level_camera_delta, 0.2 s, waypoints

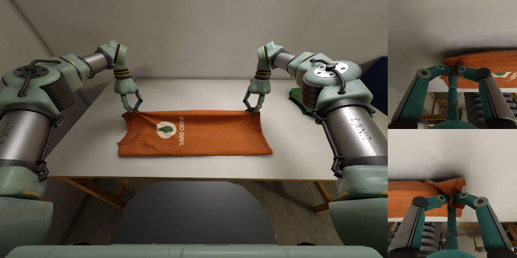R 293 423 500, 0 96 -28, 86 -14 -49, 4, tips 0 -12 144, 8 3 142, -8 3 143. L -297 415 492, 0 97 -24, 87 12 48, 3, tips 0 11 144, 8 -5 143, -8 -4 143. Base. Head 0 48. Camera 1299, 0 75 67, 100 0 0

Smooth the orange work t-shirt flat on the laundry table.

R500501501500500500502t500517490i479489485m521489485 L500502502500500499505t500483490i479512485m520511485 B500500500 E500500
